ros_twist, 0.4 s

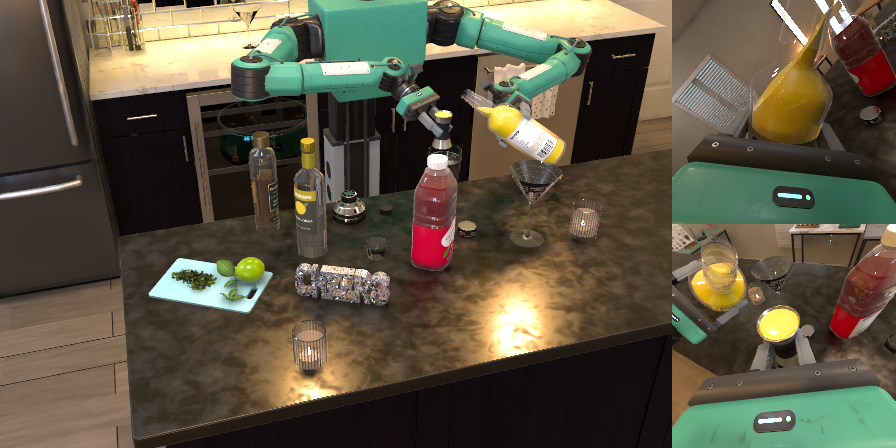R 594 28 228, 76 43 -50, 49 -87 0, 29. L 669 193 236, 93 -36 -1, -21 -52 -83, 81. Base. Camera 2229 -715 1042, -82 23 -52, 28 96 -2

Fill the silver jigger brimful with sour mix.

right_twist: {linear: {x: -0.017, y: -0.001, z: 0.005}, angular: {x: -0.10, y: 0.42, z: 0.00}}
right_gripper: {position: 0.000}
left_twist: {linear: {x: -0.040, y: 0.048, z: -0.008}, angular: {x: -0.76, y: 0.38, z: -0.18}}
left_gripper: {position: 0.071}
cmd_vel: {linear: {x: 0.000, y: 0.000}, angular: {z: 0.000}}
